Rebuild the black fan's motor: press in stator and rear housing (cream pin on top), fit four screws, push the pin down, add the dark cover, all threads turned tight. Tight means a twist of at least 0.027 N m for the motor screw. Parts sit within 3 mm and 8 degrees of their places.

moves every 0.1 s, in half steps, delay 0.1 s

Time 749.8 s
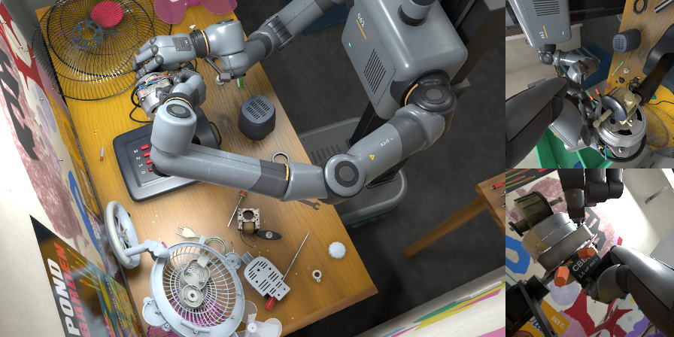C568 R447748406418554480454418465000t515543623i524548624m506548621r486543556e532803479 L467738390440550562421472446004t518468608i525440609m506456574r487460566e554734337

L498500499515508495500
L497500501516508493500t500496500i500505500
L499500502509506496500t500502500i500505500
L501500503i500505500
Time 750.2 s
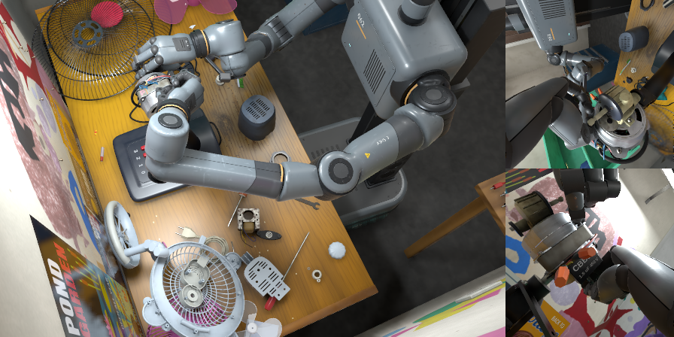C568 R447748406418554480454418465000t515543623i524548624m506548621r486543556e532803479 L466738390445546570417480448000t518465608i525446609m506456575r487460567e552736340

L501500503501500503500t500497498i500503497m500500499r500500499
L502500501494500513500t501489496i500508494m500500497r500500497
L503502502484500530500t502483492i499513490
L505502503478500543500t501488495i499511493m500500497r500500497
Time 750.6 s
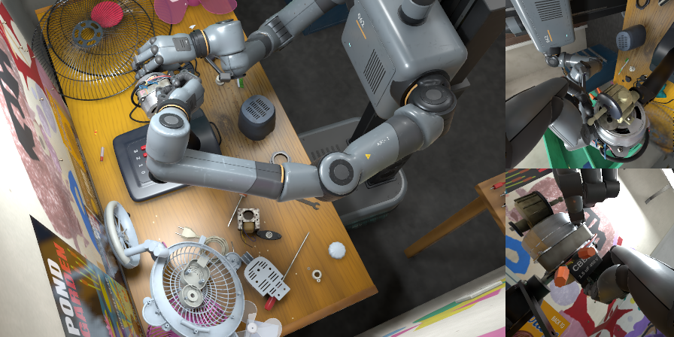C568 R447748406418554480454418465000t515543623i524548624m506548621r486543556e532803479 L466738390440543568420469449000t517464607i524447609m506456572r487460564e554736337

L507504504476500547500t502491496i499509494m500500497r500500497
L505504503476502547500t501492497i499508495m500500497r500500497
L505506503476502544500m500500497r500500497
L503504502483500532500t501490495i499508494m500500497r500500497
